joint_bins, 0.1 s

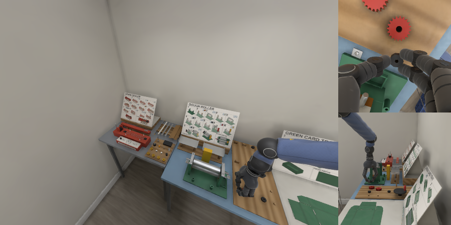R joints 97 42 -124 120 -61 -10 -39, 600 -227 67, 0 1 -100, -92 -39 -1, 13, tips 0 -18 176, 15 18 178, -15 17 177. Torso joints 797. Base. Camera 137 30 831, 75 35 -56, 42 -91 -1

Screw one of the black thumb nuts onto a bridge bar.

131 128 127 130 127 130 130 1 128 128 128 128 128 128 128 128 128 127 128 128 128
